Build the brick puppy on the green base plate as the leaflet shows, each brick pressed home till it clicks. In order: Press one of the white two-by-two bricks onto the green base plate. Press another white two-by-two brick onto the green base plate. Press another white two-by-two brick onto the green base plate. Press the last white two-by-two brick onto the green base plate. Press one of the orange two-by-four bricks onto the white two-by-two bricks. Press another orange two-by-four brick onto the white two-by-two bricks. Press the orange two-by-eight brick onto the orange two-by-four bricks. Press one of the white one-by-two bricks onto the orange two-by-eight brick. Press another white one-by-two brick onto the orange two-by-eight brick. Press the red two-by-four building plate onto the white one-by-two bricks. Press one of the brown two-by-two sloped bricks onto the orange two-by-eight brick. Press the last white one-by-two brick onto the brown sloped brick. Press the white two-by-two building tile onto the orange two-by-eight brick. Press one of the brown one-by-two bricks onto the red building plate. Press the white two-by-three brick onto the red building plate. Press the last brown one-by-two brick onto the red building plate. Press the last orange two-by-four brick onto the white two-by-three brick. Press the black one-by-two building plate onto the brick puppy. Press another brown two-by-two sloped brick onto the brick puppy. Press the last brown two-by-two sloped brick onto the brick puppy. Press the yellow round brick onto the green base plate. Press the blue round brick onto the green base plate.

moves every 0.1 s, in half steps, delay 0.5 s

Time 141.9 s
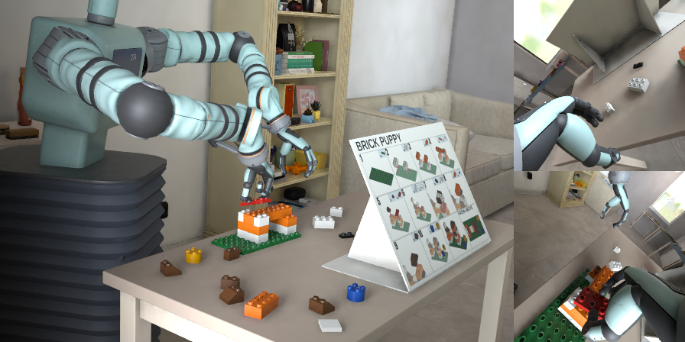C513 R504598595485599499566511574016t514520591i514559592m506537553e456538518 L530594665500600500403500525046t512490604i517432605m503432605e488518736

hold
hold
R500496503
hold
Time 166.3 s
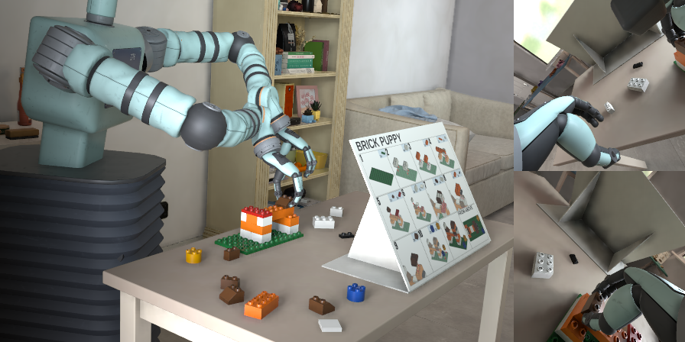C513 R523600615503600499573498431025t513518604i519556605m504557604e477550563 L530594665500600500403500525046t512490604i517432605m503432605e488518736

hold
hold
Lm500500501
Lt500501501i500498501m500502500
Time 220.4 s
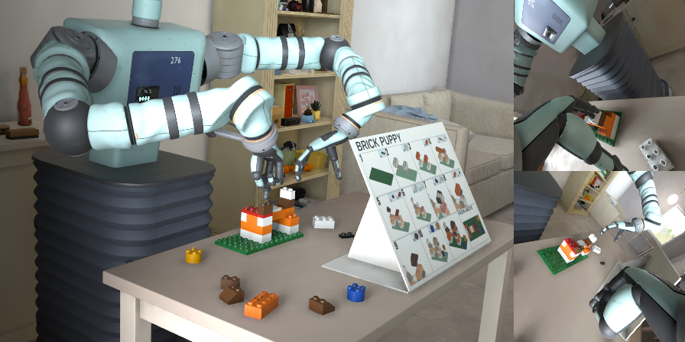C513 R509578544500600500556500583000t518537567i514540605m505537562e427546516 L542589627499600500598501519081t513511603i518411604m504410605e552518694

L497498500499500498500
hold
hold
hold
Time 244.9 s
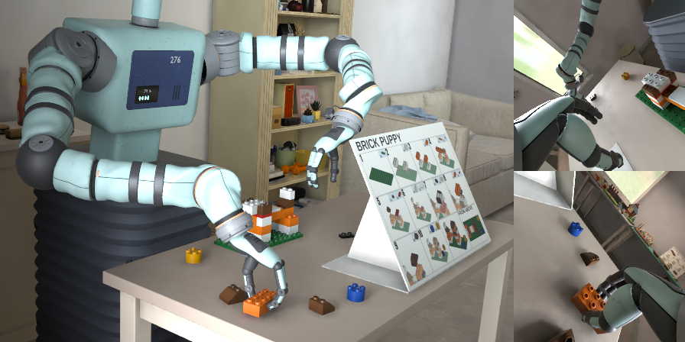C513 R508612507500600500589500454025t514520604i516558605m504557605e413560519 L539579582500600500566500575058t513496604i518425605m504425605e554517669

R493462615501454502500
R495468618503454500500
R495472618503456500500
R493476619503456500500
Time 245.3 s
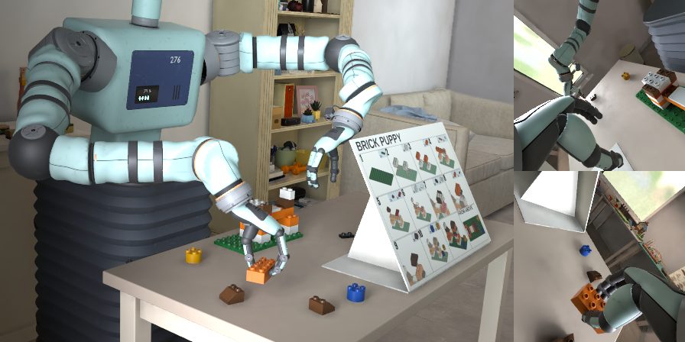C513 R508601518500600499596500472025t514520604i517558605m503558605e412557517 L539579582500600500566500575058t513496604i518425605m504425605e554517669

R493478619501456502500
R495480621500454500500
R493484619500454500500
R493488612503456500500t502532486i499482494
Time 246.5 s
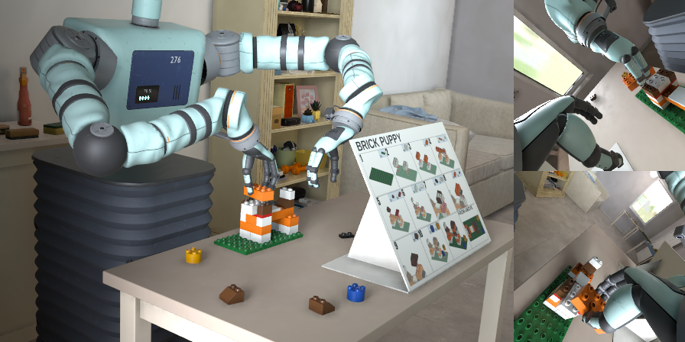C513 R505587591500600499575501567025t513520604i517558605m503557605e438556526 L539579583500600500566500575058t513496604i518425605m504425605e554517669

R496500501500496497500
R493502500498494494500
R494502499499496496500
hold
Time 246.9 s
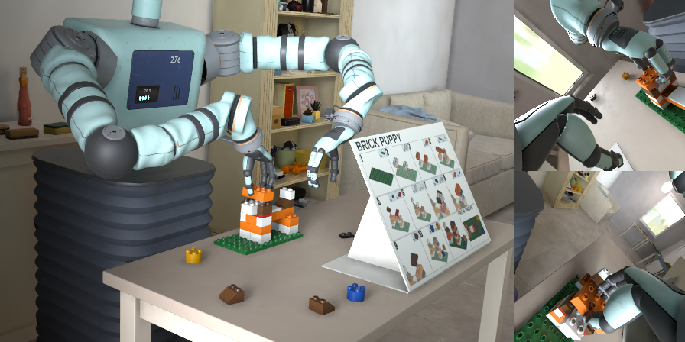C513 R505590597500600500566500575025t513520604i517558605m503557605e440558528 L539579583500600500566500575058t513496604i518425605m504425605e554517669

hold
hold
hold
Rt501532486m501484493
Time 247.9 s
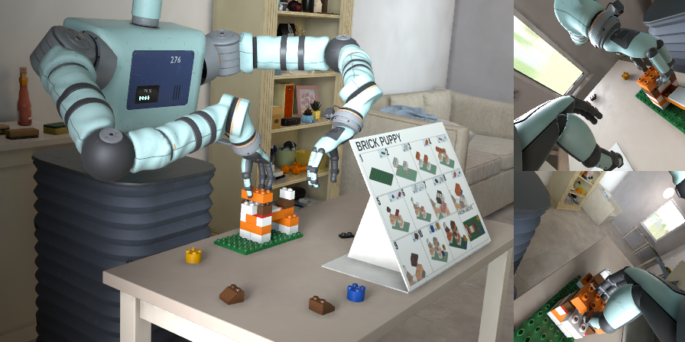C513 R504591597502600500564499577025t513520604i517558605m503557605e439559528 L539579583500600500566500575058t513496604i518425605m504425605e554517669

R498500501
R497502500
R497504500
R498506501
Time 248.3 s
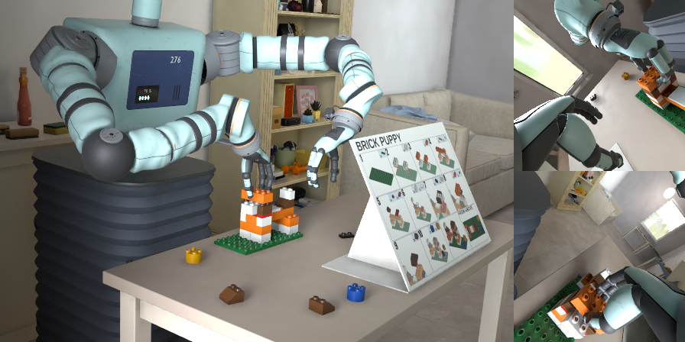C513 R504591597502600499563499577025t512520604i517558605m503558605e439559528 L539579583500600500566500575058t513496604i518425605m504425605e554517669

R498510501
R498512501
R497516500t502534486
R497518500
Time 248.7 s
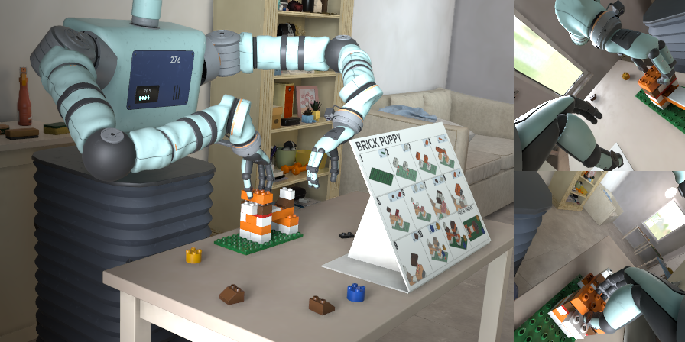C513 R504591597502600499563500578025t512520604i517558605m503558605e439559528 L539579583500600500566500575058t513496604i518425605m504425605e554517669

R497520500t505536485i500481493m501486495
R497522500
R497524500
R497528500
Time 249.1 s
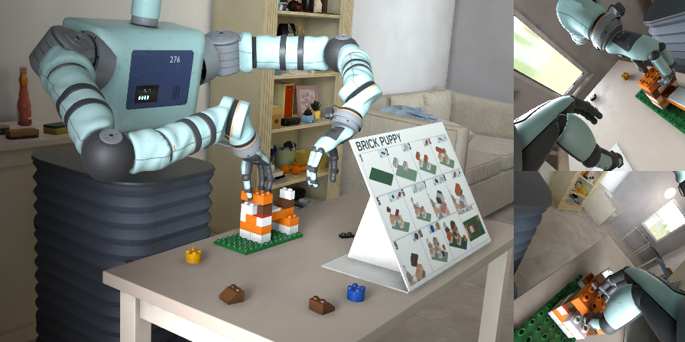C513 R504592597502600499563499577025t512519604i517557604m503557605e439560529 L539579583500600500566500575058t513496604i518425605m504425605e554517669

R497530500500500500500
R500498500
hold
L500496500
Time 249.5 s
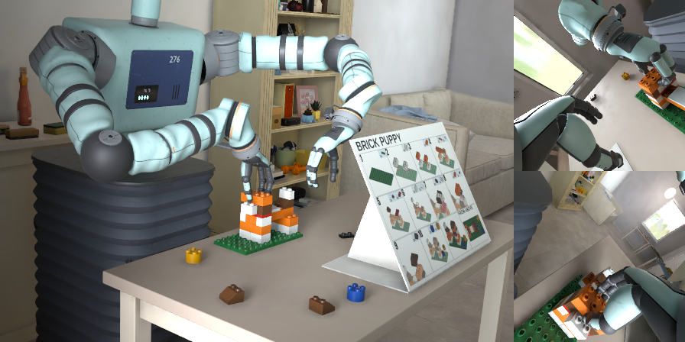C513 R504593597502600499563499577025t512519604i517557604m503557605e439560529 L539579583500600500566500575058t513496604i518425605m504425605e554517669

R496500501
hold
hold
hold
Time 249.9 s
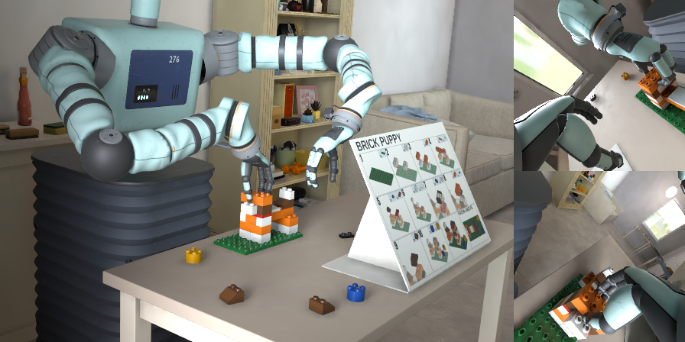C513 R505592597502600498563500577025t513520604i517557604m503557605e439560529 L539579583500600500566500575058t513496604i518425605m504425605e554517669

hold
hold
R498506501
R498510501
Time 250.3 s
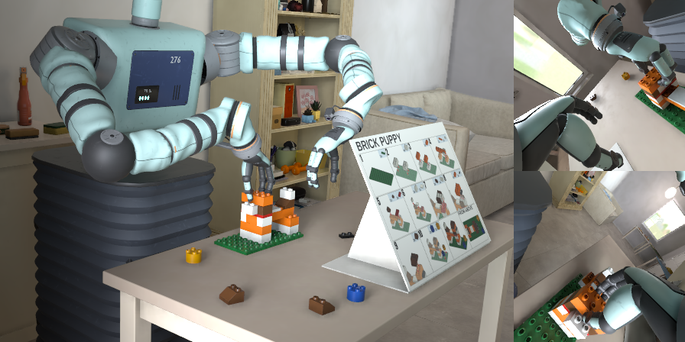C513 R505592597502600499563499577025t513520604i517558604m503557605e439560529 L539579583500600500566500575058t513496604i518425605m504425605e554517669

R497512500
R497516500
R498520501
R497524500
R497528500
R498532501
hold
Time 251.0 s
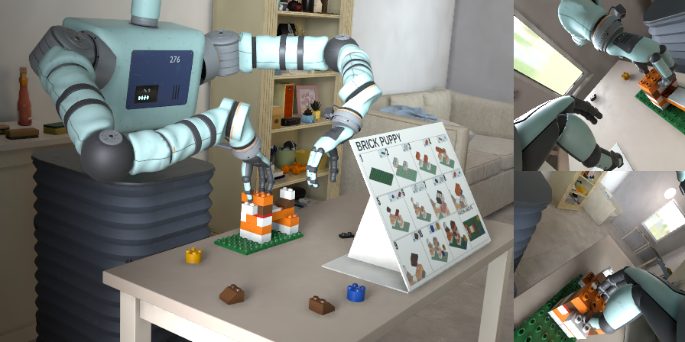C513 R505593597503600499563499577025t513520604i517558604m503557605e439560529 L539579583500600500566500575058t513496604i518425605m504425605e554517669

R500498500
hold
R498502501
hold
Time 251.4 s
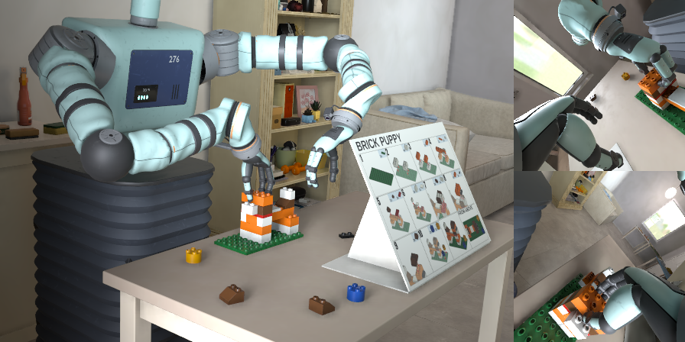C513 R505593597502600498563500577025t513519604i517557604m503557605e439560529 L539579583500600500566500575058t513496604i518425605m504425605e554517669

hold
hold
R496498501t501523493i500488497m501491497
R496496501t500504500i500498500m500498500
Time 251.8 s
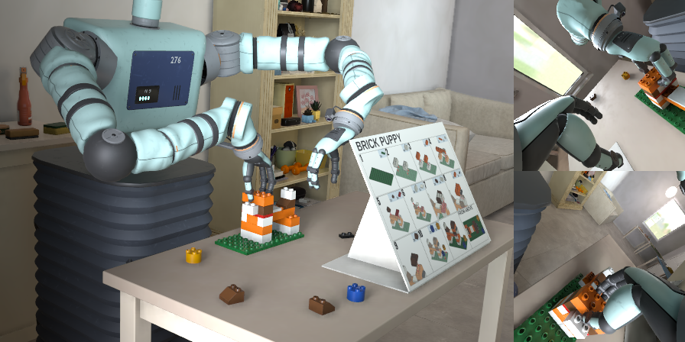C513 R505593597502600499563500577025t514520604i517558604m503557605e440559529 L539579582500600500566500575058t513496604i518425605m504425605e554517669

Rt500499500i500501500m500501500
R498496501t500499500i500501500m500501500
R498494501t500499500i500502500m500502500
R497492500t500498500i500502500m500502500
R497482500t500493499i500508500m500507499
R498472501i500508500
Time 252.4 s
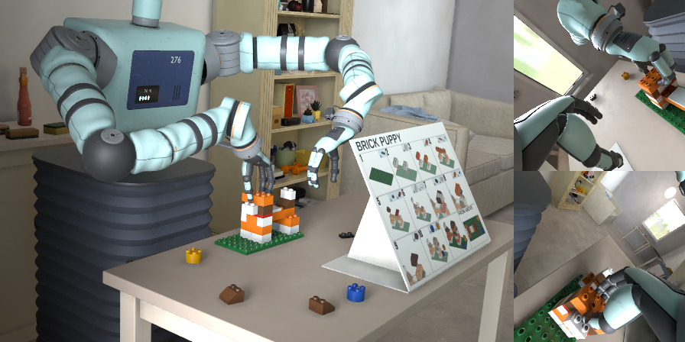C513 R505592597502600499563499577027t513518604i517559605m503558606e439559528 L539579583500600500566500575058t513496604i518425605m504425605e554517669

R500472500501500502500t500496500m500505500
R502476496503500505500t499500500i500501500
hold
R500494500
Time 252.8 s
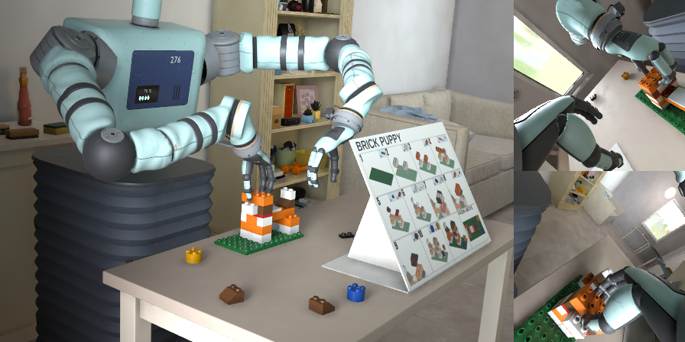C513 R505591597502600499563499577032t513516605i517561605m503560606e439559528 L539579583500600500566500575058t513496604i518425605m504425605e554517669

hold
hold
hold
hold
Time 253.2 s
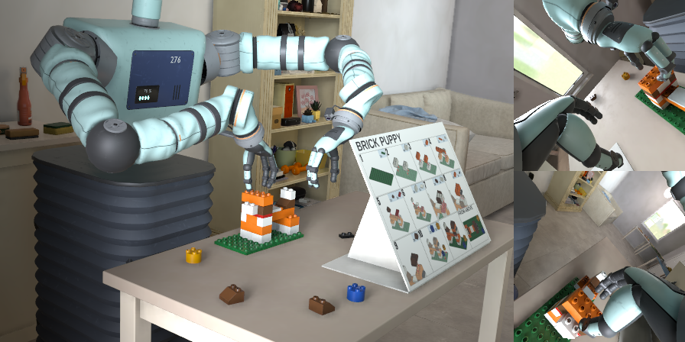C513 R505586596500600500563500577043t513511604i517568605m503566605e441555527 L539579583500600500566500575058t513496604i518425605m504425605e554517669

hold
R497500500
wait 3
Rt504502501i501503500m501501500
Rt525515499i501514499m500510501
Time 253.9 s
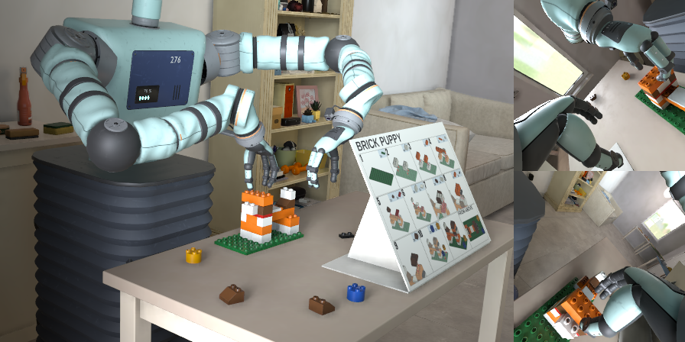C513 R505586596500600500563500577042t512512604i517567605m503566605e441554527 L539579583500600500566500575058t513496604i518425605m504425605e554517669

Rt542534489i503532493m500530500
Rt542551474i504545482m500548491
Rt519559462i504539478m500550481
Rt493550465i502522484m501535480
Rt489528479i501510491
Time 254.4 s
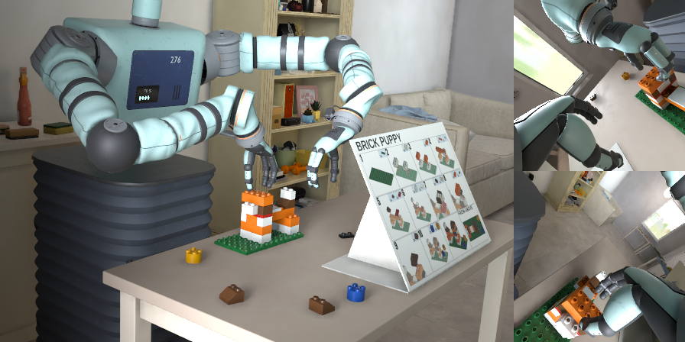C513 R505586596500600500563500577042t514513604i518568605m503567605e441555527 L539579583500600500566500575058t513496604i518425605m504425605e554517669

Rt493510493i499501500m500505495
Rt498495504i495482515m499483512
Rt494482511i491453525m499443517
Rt485471510i493432520m501416492
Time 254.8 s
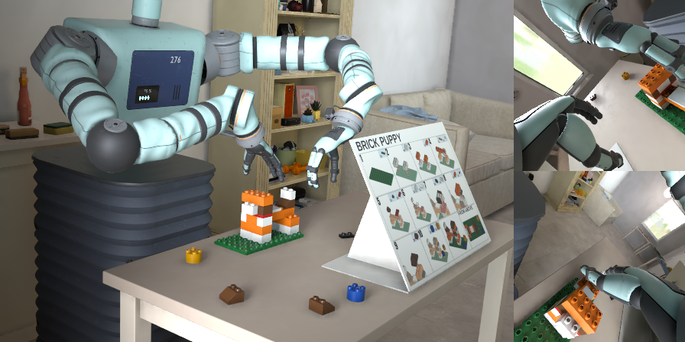C513 R505586596500600500563500577032t559574571i522616586m503622592e441555527 L539579583500600500566500575058t513496604i518425605m504425605e554517669

Rt474463502i497440508m502429467
Rt475469495i500463499m503461459
Rt482478495
Rt491490497i500494498
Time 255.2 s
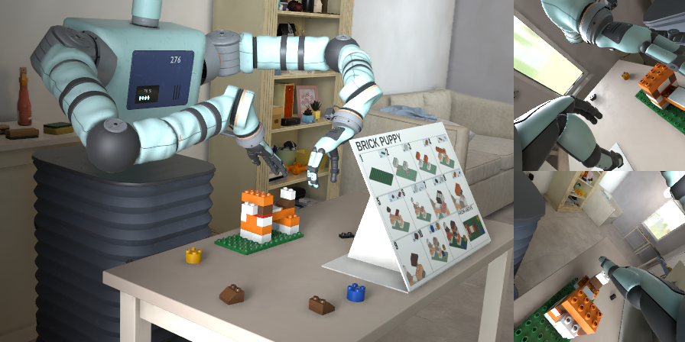C513 R505586596500600500563500577020t550582567i519611592m503619594e441555527 L539579583500600500566500575058t513496604i518425605m504425605e554517669

Rt495496497i500498500m500499497
R498500501t498498498
R498506501m500500499
R498508501t498499498i500499500
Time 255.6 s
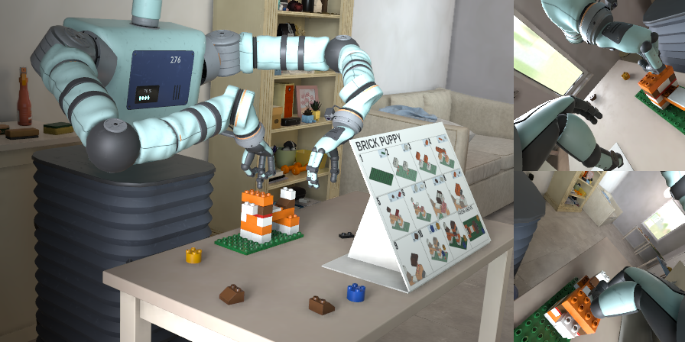C513 R505586596500600500563500577000t526546571i514543606m505538568e441555527 L539579583500600500566500575058t513496604i518425605m504425605e554517669

R498508501
R498506501497500500500
R497506500
R496508501500500500500
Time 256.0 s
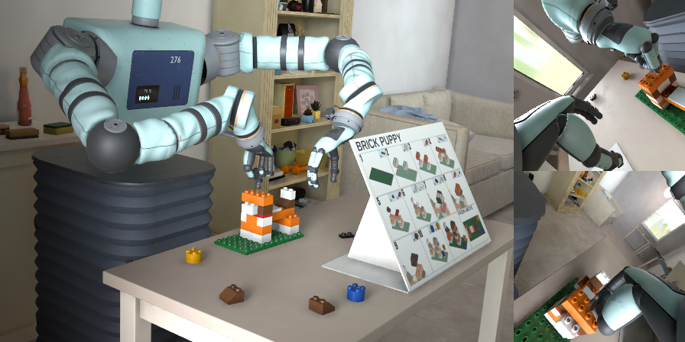C513 R505587596500600500563500577000t520538569i514541605m505536563e441555527 L539579583500600500566500575058t513496604i518425605m504425605e554517669

R496510501i500501500
R496514501
R496518501
R494520499i499504501
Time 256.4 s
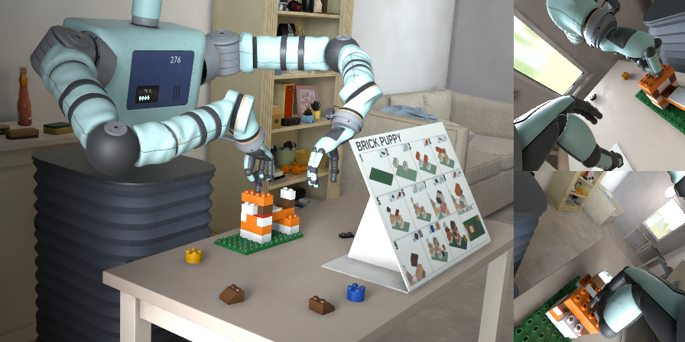C513 R506589596500600499563500577000t518537568i515539604m505536562e441556528 L539579583500600500566500575058t513496604i518425605m504425605e554517669

R494524499
R494528499i499505502
R499498498500500500500i499506502
Ri499508503
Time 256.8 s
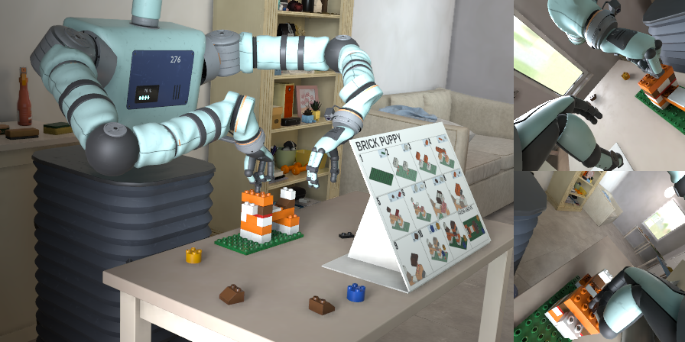C513 R506589597501600500563500577000t518537568i515537603m505536562e441557528 L539579583500600500566500575058t513496604i518425605m504425605e554517669

Ri499504501
Ri499504501
Ri499505501
Ri500503501
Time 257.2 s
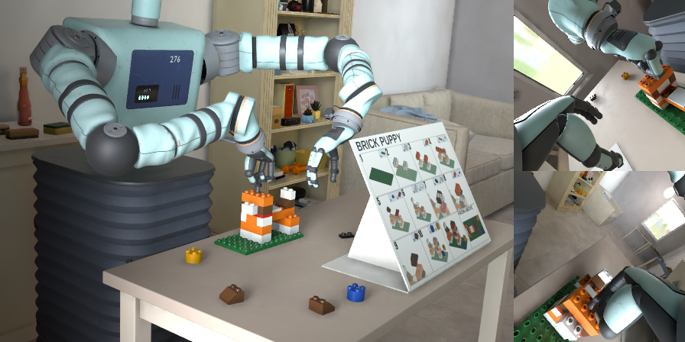C513 R506589597500600500563500577000t518536568i515537603m505536562e441557528 L539579583500600500566500575058t513496604i518425605m504425605e554517669

Ri499505502
R498498501
R500492503i499504502
R501482502 L498498501
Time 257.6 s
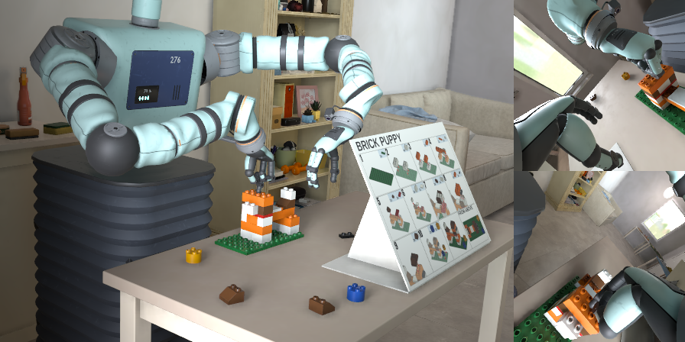C513 R506589596501600500563499577000t518537568i515539604m505536562e441556528 L539579583500600500566500575058t513496604i518425605m504425605e554517669

R498468497i500502501
R488462479i500499500
R476464456i500498499
R463470430i500497499
R454476410
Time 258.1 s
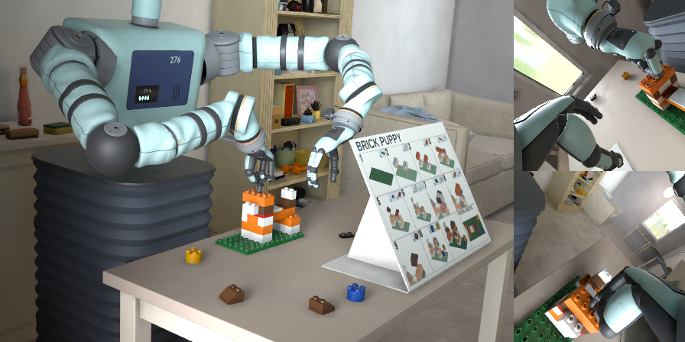C513 R506589597501600500563499577000t518537568i514542605m505536562e441556528 L539579582500600500566500575058t513496604i518425605m504425605e554517669

R452484407i500499500e416484461
R455492412500500503500e419488471
R462496424
R468498437
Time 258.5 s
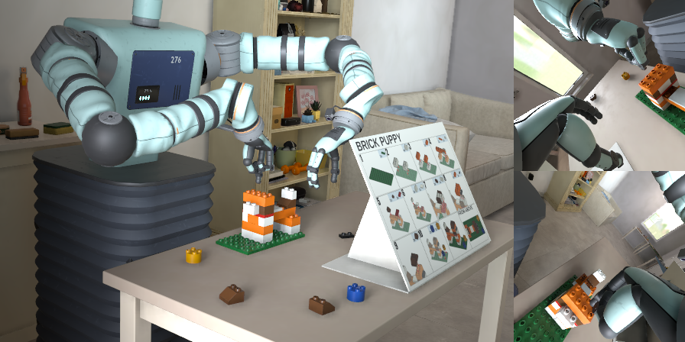C513 R504582592501600500563499577000t518537568i514542605m505536562e439551523 L539579583500600500566500575058t513496604i518425605m504425605e554517669

R477498453
R483498468
R489500481
hold
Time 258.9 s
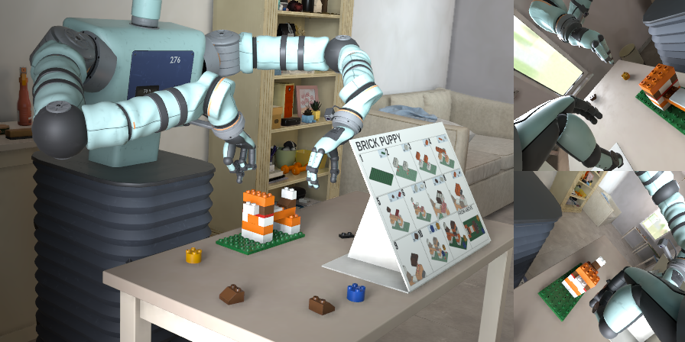C513 R494578572501600500563499577000t518537568i514540605m505536562e421546515 L539579582500600500566500575058t513496604i518425605m504425605e554517669

hold
hold
hold
hold
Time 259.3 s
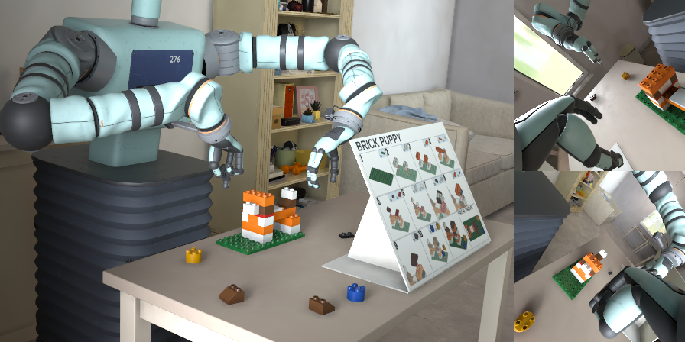C513 R489578560500600500563500577000t518537568i514540605m505536562e410544512 L539579582500600500566500575058t513496604i518425605m504425605e554517669

R500496503
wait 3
B500495500
B500482500
B501467500
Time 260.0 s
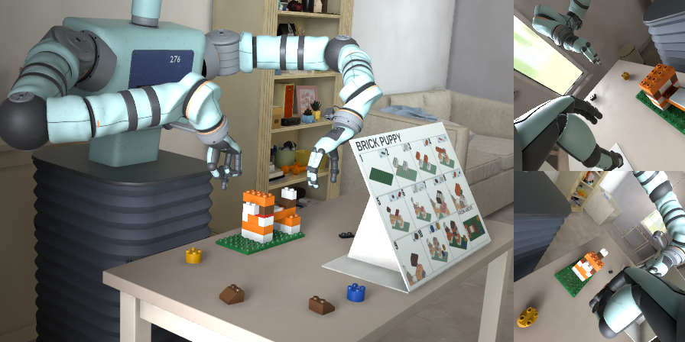C513 R488579560500600500563500577000t518537568i514540605m505536562e410544512 L539579582500600500566500575058t513496604i518425605m504425605e554517669

B501458500
B501458500
B501467500
B501483500
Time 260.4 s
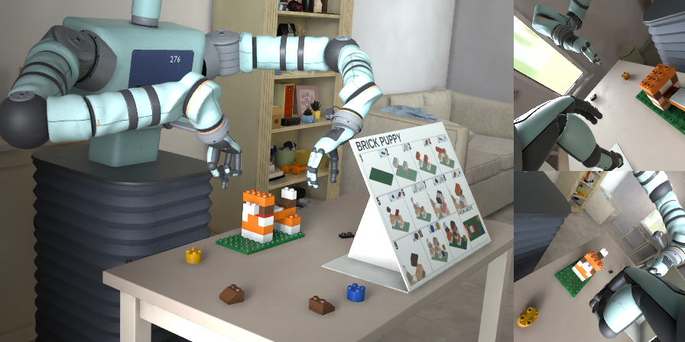C513 R487578558499600499563501577000t518537568i514540605m505536562e408544509 L538579581500600500566501575058t513496604i518425605m504425605e552517666

hold
hold
hold
hold
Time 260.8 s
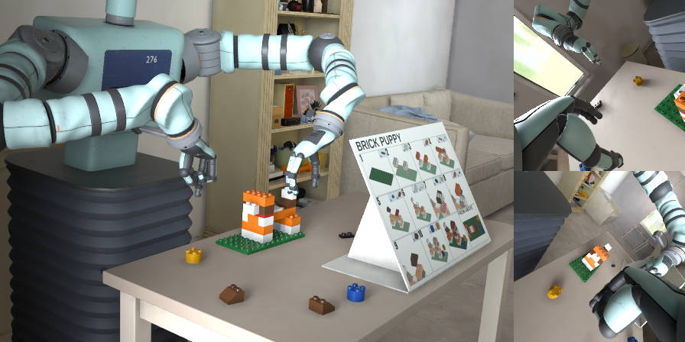C513 R474579542501600501563499577000t518537568i514540605m505536562e397544496 L525579564501600501566499575058t513496604i518425605m504425605e541517652

hold
hold
hold
hold
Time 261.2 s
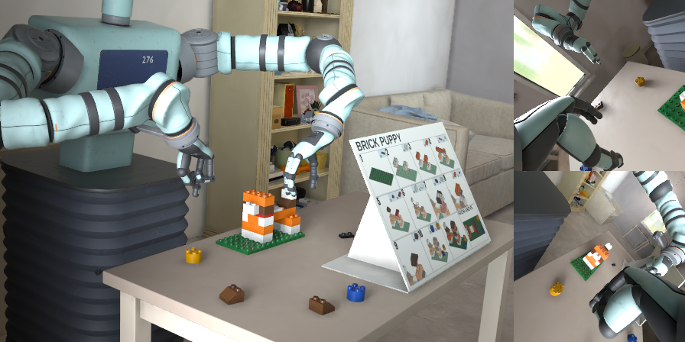C513 R476578544500600499563501577000t518537568i514540605m505536562e397544495 L527579567500600500566500575058t513496604i518425605m504425605e541517652

hold
hold
Lt500501500i500499500m500502500
Lt500504501i499495501m500516495
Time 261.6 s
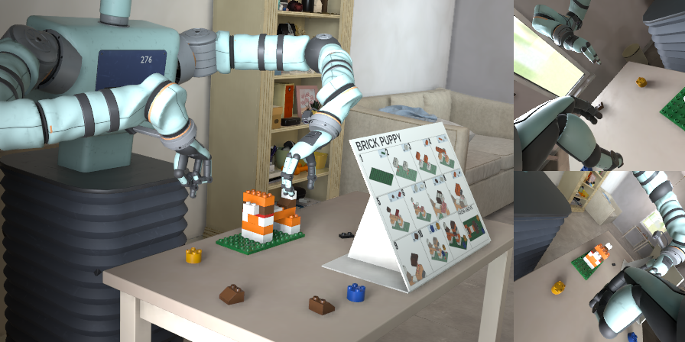C513 R475579542500600500563500577000t518537568i514540605m505536562e397544495 L525579565500600500566500575058t513496604i518425605m504425605e541517652

Lt500509500i497490500m500531481
Lt500512499i495488499m501534466
Lt500511498i496491498m502523464
hold
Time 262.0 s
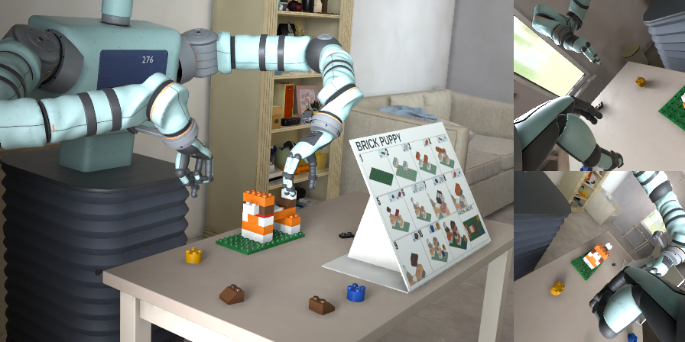C513 R475578543500600500563500577000t518537568i514540605m505536562e397544495 L526579566500600500566500575058t513496604i518425605m504425605e541517652

hold
Lm500501496
Lt500496501i500501500
L503500508500492500500t500490500i500506502
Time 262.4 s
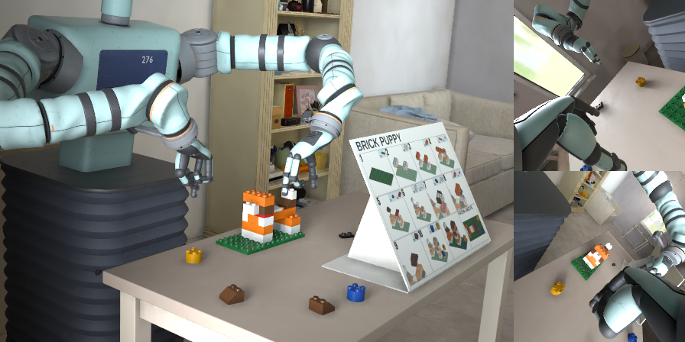C513 R475578543500600500563500577000t518537568i514540605m505536562e397544495 L526579565500600500566500575058t512508604i513412604m505461574e541517652

L508502519500482500500t500487496i500511497
L516506530500468500500t500486489i500515491
L525510539500452500500t501488487i500512488
L528512547500436500500i500509489
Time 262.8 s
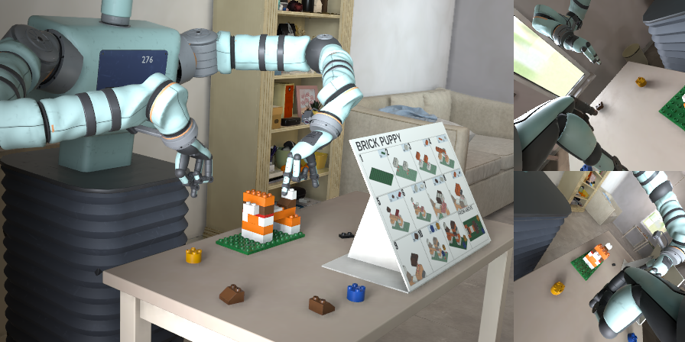C513 R475579543500600500563500577000t518537568i514540605m505536562e397544495 L526579565500600500566500575061t512511603i513411604m505463563e541517652

L530514550500426497500t500496499i500502500m500500499
L530516550502422499500t500501499i500499499
L529516548500420500500t500499499i500500499
L528516547500420500500t500491498i501510496m500500499
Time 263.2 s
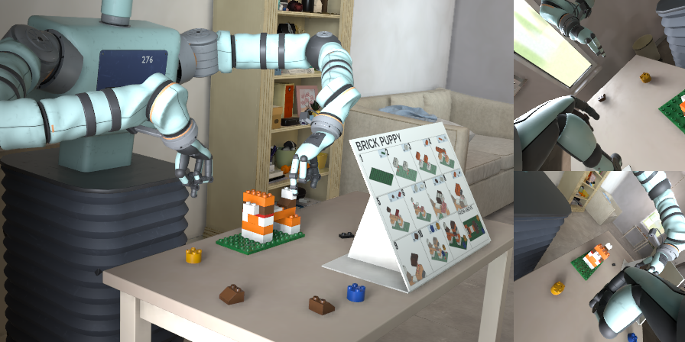C513 R475579543500600500563500577000t518537568i514540605m505536562e397544495 L529581570500600501550500587037t513495598i513426600m505464563e541515657

L529516545497418500500t501482496i503518494m500500497
L531518544499416498500t500500499i500500498m500500501
L530518543499418498500i499495500
L530518543499418498500m500500502e503520490
